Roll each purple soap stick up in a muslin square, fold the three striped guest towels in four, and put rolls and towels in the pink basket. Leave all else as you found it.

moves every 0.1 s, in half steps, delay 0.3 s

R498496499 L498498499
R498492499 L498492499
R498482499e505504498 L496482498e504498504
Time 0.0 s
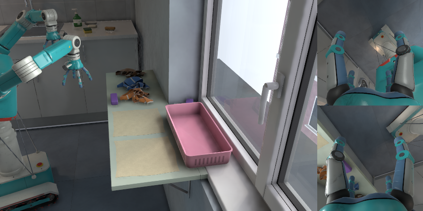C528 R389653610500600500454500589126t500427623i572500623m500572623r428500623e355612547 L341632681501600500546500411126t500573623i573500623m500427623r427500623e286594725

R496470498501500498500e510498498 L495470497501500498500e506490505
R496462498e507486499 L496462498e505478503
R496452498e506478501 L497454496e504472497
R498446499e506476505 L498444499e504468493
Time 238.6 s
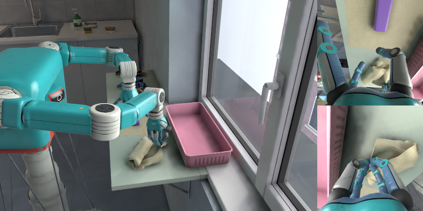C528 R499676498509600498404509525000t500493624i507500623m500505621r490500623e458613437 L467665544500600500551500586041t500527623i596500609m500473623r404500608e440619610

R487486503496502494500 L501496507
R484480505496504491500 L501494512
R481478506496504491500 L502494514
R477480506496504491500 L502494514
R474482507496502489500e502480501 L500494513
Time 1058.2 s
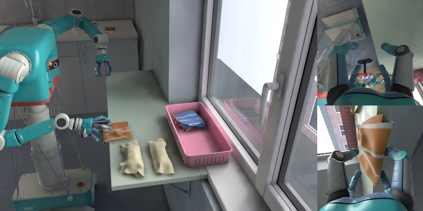C528 R437690542593534515465567566070t500458623i541500623m500541623r459500623e320679509 L413670676506594466577517561069t500541623i542500623m500459623r459500623e362596743

hold
R498498499
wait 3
Rt500505500i495500500m500495500r505500500
hold
Rt500505500m500495500
Rt500505500i495500500m500495500r505500500
Rt500505500i496500500m500495500r504500500
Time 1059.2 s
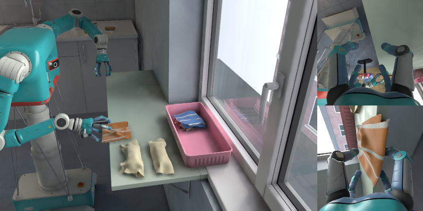C528 R436690542593534515465567566066t500460623i540500623m500540623r460500623e320678509 L413670676506594466577517561069t500541623i542500623m500459623r459500623e362596743

Rt500505500i496500500m500495500r504500500
Rt500505500i496500500m500495500r504500500
Rt500505500i496500500m500495500r504500500
Rt500505500i496500500m500495500r504500500
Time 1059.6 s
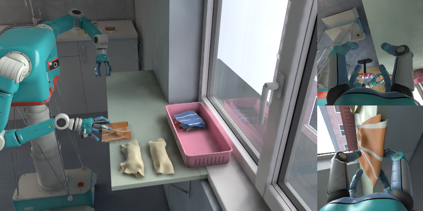C528 R437690542593534515465567566053t500467623i534500623m500534623r466500623e320678509 L413670676506594466577517561069t500541623i542500623m500459623r459500623e362596743

Rt500505500i496500500m500495500r504500500
R500498500t500505500i496500500m500494500r504500500
Rt500505500i496500501r504500501
Rt500505500i496500500m500494499r504500500
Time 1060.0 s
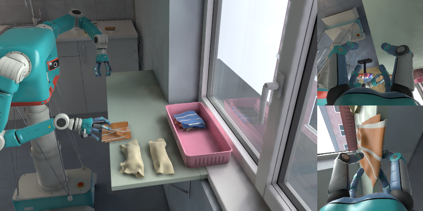C528 R436690542593534515465567566044t500473623i530500623m500530623r470500623e319678509 L413670676506594466577517561069t500541623i542500623m500459623r459500623e362596743

Rt500505500i496500500m500493499r504500500
Rt500505500i495500500r505500500
Rt500505500i495500500m500494500r505500500
Rt500505500i495500500m500495500r505500500
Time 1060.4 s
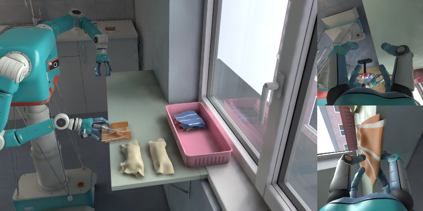C528 R436690542593534515464567566034t500479623i526500623m500527623r474500623e319678509 L413670676506594466577517561069t500541623i542500623m500459623r459500623e362596743

Rt500505500i494500500m500495500r505500500
Rt500505500i494500500m500494500r505500500
Rt500505500i494500500m500493500r505500500
Rt500505500i493500499m500493499r505500500
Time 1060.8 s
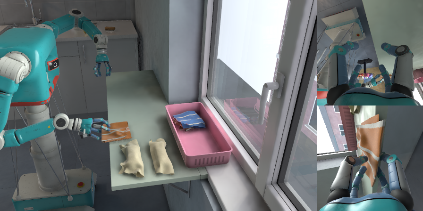C528 R436690542593534515464567566025t500485623i523500624m500523624r480500623e319678509 L413670676506594466577517561069t500541623i542500623m500459623r459500623e362596743

Rt500505500i492500499m500493499r505500500
Rt500505500i493500499m500492499r505500500
Rt500505500i493500499m500492499r506500500
Rt500505500i492500499m500493499r506500500
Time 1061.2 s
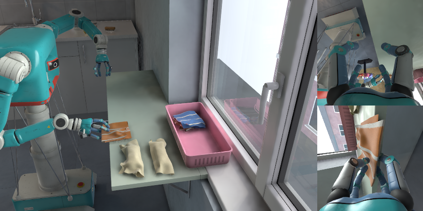C528 R436690542593535515464567566016t500491623i518500624m500520624r485500623e319678509 L413670676506594466577517561069t500541623i542500623m500459623r459500623e362596743

Rt500505500m500492499r506500500
Rt500506500i492500499r506500500
Rt500507499i491500499m500491499r507500499
Rt500503498i490500498m500490498r509500501
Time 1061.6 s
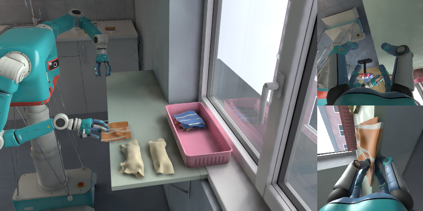C528 R435690542592535515464567566008t500495624i516500625m500516625r490500624e319678509 L412670676506594466577517561069t500541623i542500623m500459623r459500623e362596743

Ri489500497m500489497r510500499
Ri494500497m500488497r511500498
Rm500487498
Rm500487499
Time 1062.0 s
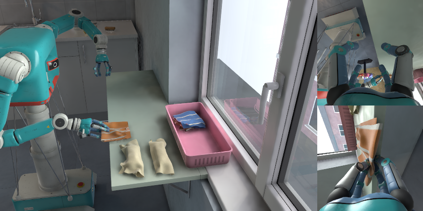C528 R435690542592535515464567565007t500494626i515500626m500515626r492500628e318678509 L412670676506594466577517561069t500541623i542500623m500459623r459500623e362596743

Rt500510495i486500493m500484493r515500493
Rt500520487i471500482m500471479r532500480
Rt500529479i460500469m500460463r545500464
Rt500531475i458500463m500457458r548500457
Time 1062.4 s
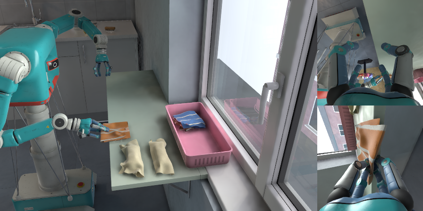C528 R434690542592535516464566565005t500494625i514500625m500512629r493500628e318678508 L412670676506594466577517561069t500541623i542500623m500459623r459500623e362596743

Rm500457460r547500458
R511496501i459500464
hold
R509500500
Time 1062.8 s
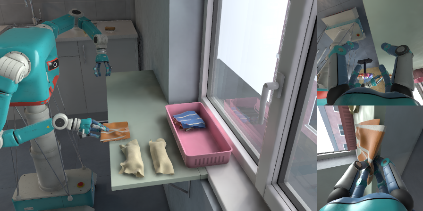C528 R435690542593534516464567565003t500495625i512500625m500512626r495500627e319678508 L412670676506594466577517561069t500541623i542500623m500459623r459500623e362596743

hold
R507500499
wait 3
R504500500
hold
R504500500500500500500
R503502499e500502509
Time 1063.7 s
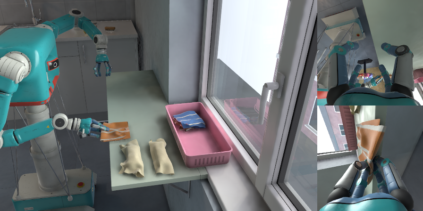C528 R435690542593534516464567566003t500495625i512500625m500512626r495500627e318678509 L413670676506594466577517561069t500541623i542500623m500459623r459500623e362596743

hold
hold
R501502498
hold
hold
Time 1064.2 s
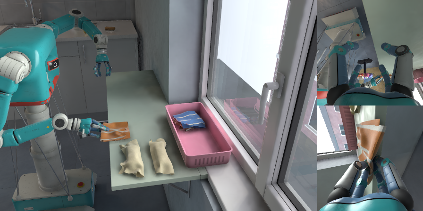C528 R435690542593534516464567566003t500495625i512500625m500512626r495500627e318678509 L413670676506594466577517561069t500541623i542500623m500459623r459500623e362596743

R500502500
R498502499
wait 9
R500496500
R503488499
R506480501499500502500t500528478i461500468m500460465r544500463
R508474502501500503500t500523484i468500478m500467475r536500474
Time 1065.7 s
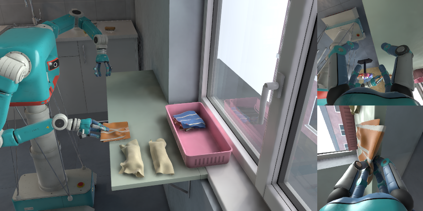C528 R435690542593534516465567566003t500495625i512500625m500512626r495500627e317678510 L413670676506594466577517561069t500541623i542500623m500459623r459500623e362596743

R508472502501500503500t500517490i476500486m500474484r527500484
R506472501499500502500
R506472501499500502500m500474483
R508472502499500502500i475500485
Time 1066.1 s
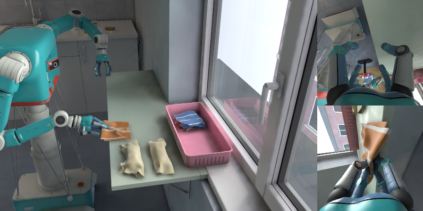C528 R436685542592536516463566566004t500495625i513500625m500512626r494500628e321678508 L413670676506594466577517561069t500541623i542500623m500459623r459500623e362596743

R506478501499500502500
R504484502
hold
R500496500
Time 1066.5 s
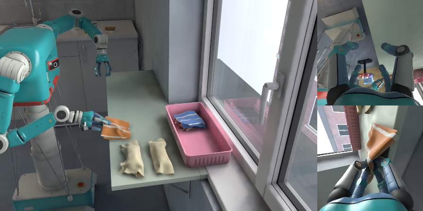C528 R438681542592537515463566565005t500494625i513500625m500513626r494500628e324679507 L413670676506594466577517561069t500541623i542500623m500459623r459500623e362596743

hold
hold
R504490500499500502500
R510482503500500504500
R516474504499500506500
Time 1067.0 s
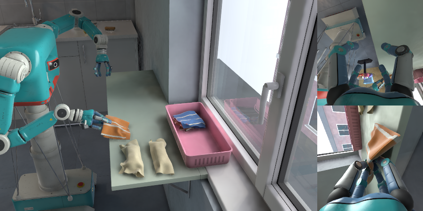C528 R438679542592537515462566565005t500494625i513500625m500513626r494500628e326679506 L413670676506594466577517561069t500541623i542500623m500459623r459500623e362596743

R521468504498500508500
R522466504498500508500e557510502
R522468504498500508500e557508506
R522466504498500508500
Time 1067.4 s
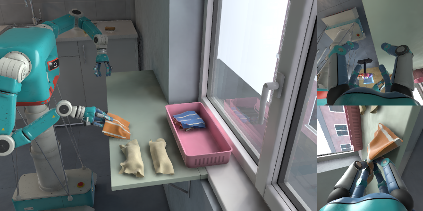C528 R442674543590541515460564565004t500494625i513500625m500512626r494500628e335681505 L413670676506594466577517561069t500541623i542500623m500459623r459500623e362596743

R524464505499500506500
R526464506498500508500
R528464507498500508500
R530464506498500508500
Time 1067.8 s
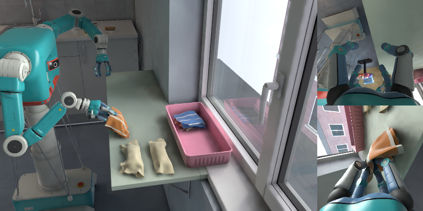C528 R447668544587546515456563564004t500494625i513500625m500512626r494500628e348682506 L413670676506594466577517561069t500541623i542500623m500459623r459500623e362596743

R533464505497500510500
R534462508499500511500e581486518
R535462511499500511500e579482521
R536462509497500510500e578476519
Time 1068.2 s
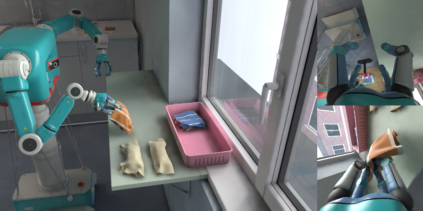C528 R454660545584553514452560563004t500494625i513500625m500512626r494500628e366680507 L413670676506594466577517561069t500541623i542500623m500459623r459500623e362596743

R538462508497500510500
R540464509497500510500
R542466510498500508500
R546468512498500508500
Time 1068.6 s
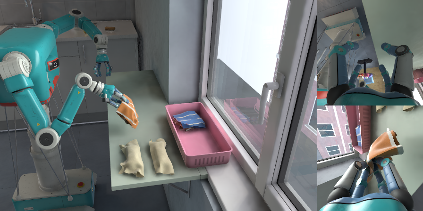C528 R463653548579559513447557563004t500494625i513500625m500512626r494500628e383675511 L413670676506594466577517561069t500541623i542500623m500459623r459500623e362597743

R548470511497500510500
R551470510498500508500e555462523
R553472511500500509500e550462525
R552472512500500509500e548458524
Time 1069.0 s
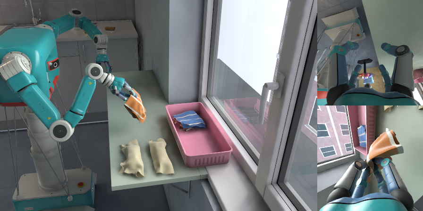C528 R473646550575565513443554562004t500495625i513500625m500512626r494500628e397667514 L413670676506594466577517561069t500541623i542500623m500459623r459500623e362596743

R553472511498502508500
R553474511498502508500
R550474512498500508500
R538478508499500506500
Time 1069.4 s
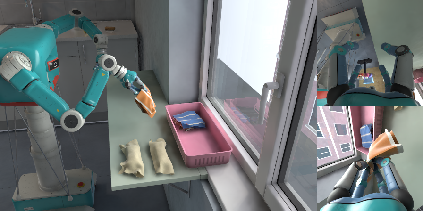C528 R485641553570570512439550562004t500495625i513500625m500512626r494500628e408657520 L413670676506594466577517561069t500541623i542500623m500459623r459500623e362596743

R524484505498500504500
R512490504
hold
R498496499
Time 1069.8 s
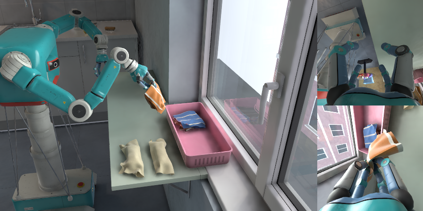C528 R494637554566574511437547561004t500495625i513500625m500512626r494500628e415649523 L413670676506594466577517561069t500541623i542500623m500459623r459500623e362596743

hold
hold
hold
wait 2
B501500500
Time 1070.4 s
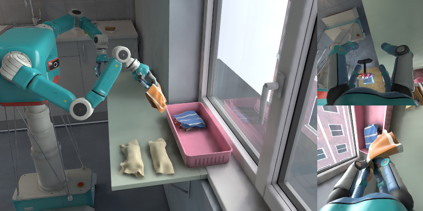C528 R494637555566574511437548561004t500495625i513500625m500512626r494500628e416648523 L413670676506594466577517561069t500541623i542500623m500459623r459500623e362596743

B511500500
B526500500
B539500499
B548500499
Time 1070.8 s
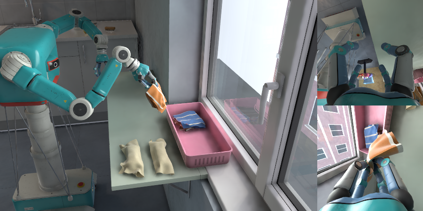C528 R496636555567574511437548561004t500495625i513500625m500512626r494500628e418648523 L414669676506594467577517561069t500541623i542500623m500459623r459500623e364596743

B551500499
B550500498
B544500498
B532500498
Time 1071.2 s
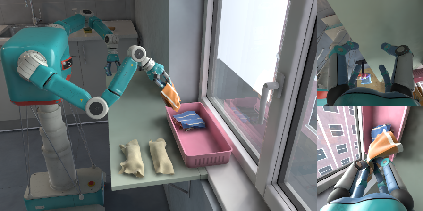C528 R516637558566574511437548561004t500495625i513500625m500512626r494500628e437648526 L435670679505594466577517561069t500541623i542500623m500459623r459500623e384596746

B516500499
hold
hold
hold
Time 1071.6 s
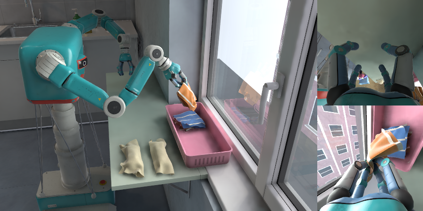C528 R530637559566574511437547561004t500495625i513500625m500512626r494500628e450648527 L449670681505594466578518561069t500541623i542500623m500459623r459500623e398596748

hold
hold
hold
hold
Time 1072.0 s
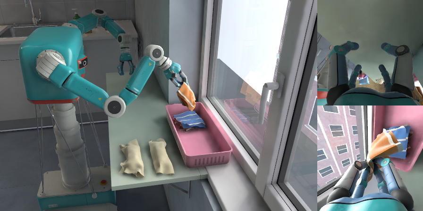C528 R530637559566574511437548561004t500495625i513500625m500512626r494500628e451648527 L449670681505594466578517561069t500541623i542500623m500459623r459500623e398596748

hold
hold
hold
hold
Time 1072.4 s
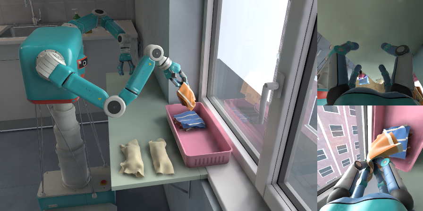C528 R530637559566574511437548561004t500495625i513500625m500512626r494500628e451648527 L449670681505594466578517561069t500541623i542500623m500459623r459500623e398596748

R504504500499500502500
R512510504499498506500
R520516505499496511500
R524522505498496513500
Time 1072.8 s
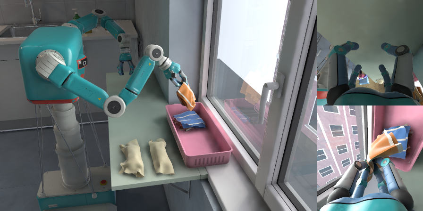C528 R530637559566574511437548561004t500495625i513500625m500512626r494500628e451648527 L449670681505594466578517561069t500541623i542500623m500459623r459500623e398596748

R526524506498498513500
R526522506498498513500
R524524505497496514500
R524524505496496512500
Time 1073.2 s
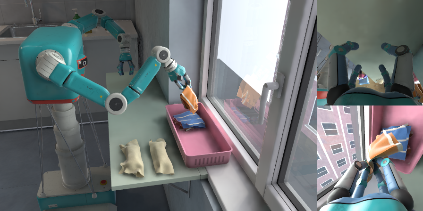C528 R535643560559580511431542559004t500495625i513500625m500512626r494500628e453644530 L449670681505594466578517561069t500541623i542500623m500459623r459500623e398596748

R522522504497498510500
R516520504497498510500
R510516503499498506500
R506516501500500504500
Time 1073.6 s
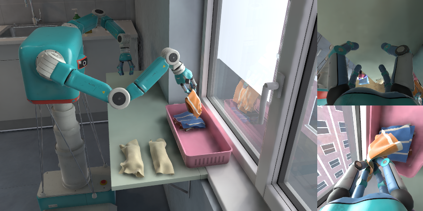C528 R541649562550586511426536556004t500495625i513500625m500512626r494500628e456639533 L449670681505594466578517561069t500541623i542500623m500459623r459500623e398596748

R504512500
R504506502499500502500
R500502500
hold
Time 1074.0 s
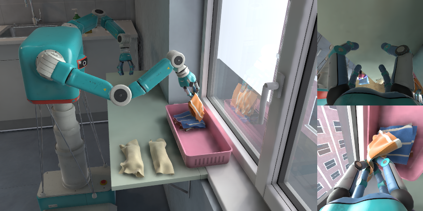C528 R543653562546588511424533556004t500495625i513500625m500512626r494500628e457638534 L449670681505594466578517561069t500541623i542500623m500459623r459500623e398596748

hold
hold
hold
hold
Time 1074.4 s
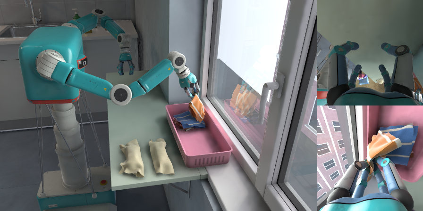C528 R543654562546588510424533555004t500495625i513500625m500512626r494500628e457637534 L449670681505594466578517561069t500541623i542500623m500459623r459500623e398596748

hold
R500496500
hold
R498496499
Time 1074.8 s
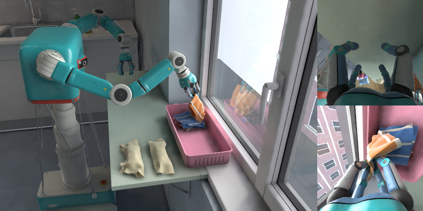C528 R543654562546588510424533556004t500495625i513500625m500512626r494500628e457637534 L449670681505594466578517561069t500541623i542500623m500459623r459500623e398596748

hold
hold
R504498500
R508498502
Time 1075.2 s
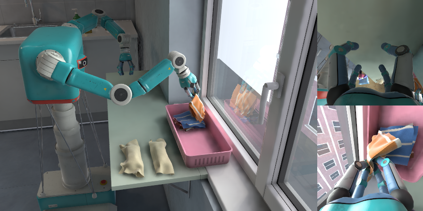C528 R543654562546588510424533555004t500495625i513500625m500512626r494500628e457637534 L449670681505594466578517561069t500541623i542500623m500459623r459500623e398596748

R513500504
R516502504
R517502502
R515504501
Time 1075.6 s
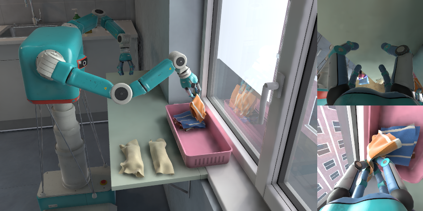C528 R545655562546588510424533556004t500495625i513500625m500512626r494500628e458636535 L448670681505594466578517561069t500541623i542500623m500459623r459500623e398596748

R508506502
R502510501501500498500
R494514499
R490514497500502496500
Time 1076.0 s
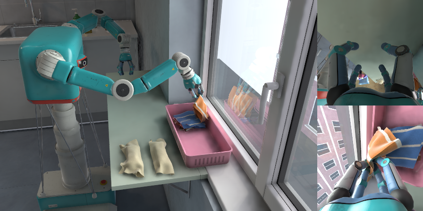C528 R549656563546588510424533555004t500495625i513500625m500512626r494500628e459633537 L449670681505594466578517561069t500541623i542500623m500459623r459500623e398596748

R487514498
R483514498
R481510497
R482510496501500498500
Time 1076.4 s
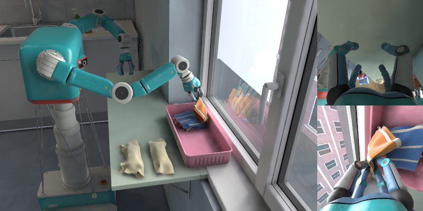C528 R547660563548587510425535556004t500495625i513500625m500512626r494500628e457638536 L448670681505594466578517561069t500541623i542500623m500459623r459500623e398596748

R482510496
R481510497500502500500
R479510496500502500500
R479510496e486526497
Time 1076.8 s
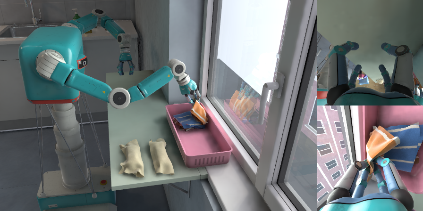C528 R544663562549587510425535556004t500495625i513500625m500512626r494500628e455643533 L448670681505594466578517561069t500541623i542500623m500459623r459500623e398596748

R481508497
R481510497500502500500
R481508497
R479510496
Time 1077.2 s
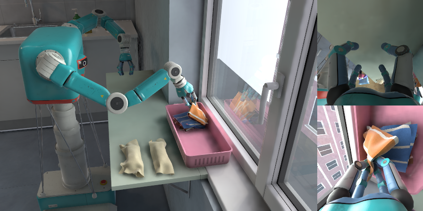C528 R540666561549587510426535557004t500495625i513500625m500512626r494500628e452648532 L448670681505594466578517561069t500541623i542500623m500459623r459500623e398597748

R481510497499500502500
R481510497
R481510497501502503500
R481510497
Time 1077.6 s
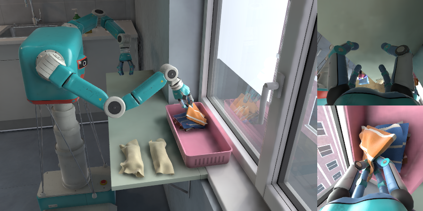C528 R536669561548587509426535558004t500495625i513500625m500512626r494500628e449652531 L448670681505594466578517561069t500541623i542500623m500459623r459500623e398597748

R481510497
R481510497499502502500
R481510497498502504500
R481510497500500504500
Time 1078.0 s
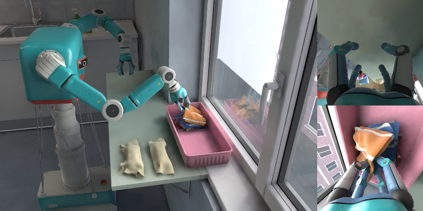C528 R532671560548588509426534558004t500495625i513500625m500512626r494500628e446655530 L448670681505594466578517561069t500541623i542500623m500459623r459500623e398597748

R481510497500502504500
R482510496500502504500
R486508497498500504500
R490504497
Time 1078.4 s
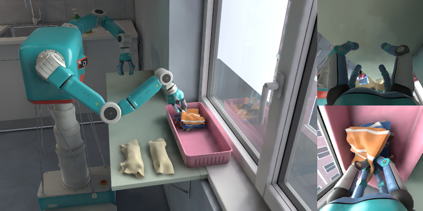C528 R528674559545589508426532559004t500495625i513500625m500512626r494500628e444658529 L448670681505594466578517561069t500541623i542500623m500459623r459500623e398597748

hold
hold
hold
hold
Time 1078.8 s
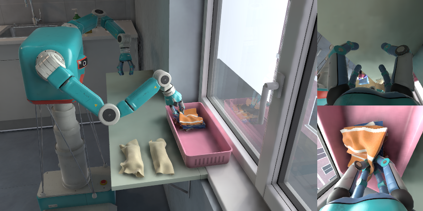C528 R526676559544590507426531559004t500495625i513500625m500512626r494500628e443659528 L448670681505594466578517561069t500541623i542500623m500459623r459500623e398597748

R497496501501500503500t500514491i478500487m500478485r524500486
R496494500t500498497i493500494m500493493r505500495
R496494500499500502500t500482499i511500498m500512497r481500499
R495494497t500477499i517500498m500518497r474500497
